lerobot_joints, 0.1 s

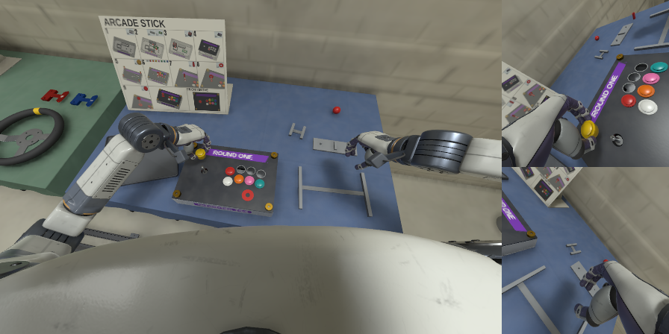R joints 6 102 -36 138 37 -38 65, 384 -337 162, 0 0 -100, 99 15 0, 32, tips 15 23 124, 24 70 125, 6 71 125, -10 40 66, -21 39 59. L joints 19 41 -30 123 46 -74 4, 462 153 120, 0 0 -100, -75 66 0, 27, tips 15 -25 124, 24 -66 125, 7 -67 125, -10 -42 56, -22 -42 51. Torso joints 695. Base. Head -3 62. Camera 114 -3 648, 47 -2 -88, -5 -100 0
{"right_j1.pos": 5.8, "right_j2.pos": 101.6, "right_j3.pos": -35.8, "right_j4.pos": 138.0, "right_j5.pos": 36.9, "right_j6.pos": -37.7, "right_j7.pos": 64.6, "right_grip.pos": 34, "right_thumb_x.pos": 14.8, "right_thumb_y.pos": 23.1, "right_thumb_z.pos": 124.2, "right_index_x.pos": 24.0, "right_index_y.pos": 70.1, "right_index_z.pos": 124.9, "right_middle_x.pos": 6.1, "right_middle_y.pos": 70.8, "right_middle_z.pos": 125.3, "right_ring_x.pos": -9.9, "right_ring_y.pos": 40.1, "right_ring_z.pos": 65.8, "right_little_x.pos": -21.4, "right_little_y.pos": 38.7, "right_little_z.pos": 59.2, "left_j1.pos": 18.8, "left_j2.pos": 41.0, "left_j3.pos": -29.9, "left_j4.pos": 122.5, "left_j5.pos": 45.7, "left_j6.pos": -74.0, "left_j7.pos": 4.3, "left_grip.pos": 28, "left_thumb_x.pos": 15.0, "left_thumb_y.pos": -24.5, "left_thumb_z.pos": 124.1, "left_index_x.pos": 24.1, "left_index_y.pos": -66.0, "left_index_z.pos": 125.4, "left_middle_x.pos": 6.6, "left_middle_y.pos": -66.9, "left_middle_z.pos": 124.7, "left_ring_x.pos": -10.5, "left_ring_y.pos": -42.0, "left_ring_z.pos": 56.4, "left_little_x.pos": -21.9, "left_little_y.pos": -41.6, "left_little_z.pos": 51.4, "t1.pos": 695.4, "forward.pos": 0.0, "left.pos": 0.0, "turn_left.pos": 0.0, "pan.pos": -2.9, "tilt.pos": 61.9}

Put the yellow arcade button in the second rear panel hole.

{"right_j1.pos": 5.8, "right_j2.pos": 101.7, "right_j3.pos": -35.9, "right_j4.pos": 138.0, "right_j5.pos": 36.8, "right_j6.pos": -37.6, "right_j7.pos": 64.7, "right_grip.pos": 33, "right_thumb_x.pos": 14.9, "right_thumb_y.pos": 23.1, "right_thumb_z.pos": 124.2, "right_index_x.pos": 23.9, "right_index_y.pos": 70.2, "right_index_z.pos": 124.9, "right_middle_x.pos": 6.1, "right_middle_y.pos": 70.4, "right_middle_z.pos": 124.6, "right_ring_x.pos": -10.0, "right_ring_y.pos": 40.1, "right_ring_z.pos": 65.9, "right_little_x.pos": -21.1, "right_little_y.pos": 38.7, "right_little_z.pos": 59.3, "left_j1.pos": 20.9, "left_j2.pos": 34.0, "left_j3.pos": -35.9, "left_j4.pos": 125.5, "left_j5.pos": 37.5, "left_j6.pos": -79.3, "left_j7.pos": 10.7, "left_grip.pos": 13, "left_thumb_x.pos": 16.1, "left_thumb_y.pos": -38.2, "left_thumb_z.pos": 121.0, "left_index_x.pos": 23.0, "left_index_y.pos": -59.0, "left_index_z.pos": 123.8, "left_middle_x.pos": 6.4, "left_middle_y.pos": -60.9, "left_middle_z.pos": 122.9, "left_ring_x.pos": -10.7, "left_ring_y.pos": -42.3, "left_ring_z.pos": 56.2, "left_little_x.pos": -21.1, "left_little_y.pos": -40.7, "left_little_z.pos": 52.0, "t1.pos": 695.5, "forward.pos": 0.0, "left.pos": 0.0, "turn_left.pos": 0.0, "pan.pos": -2.9, "tilt.pos": 61.9}
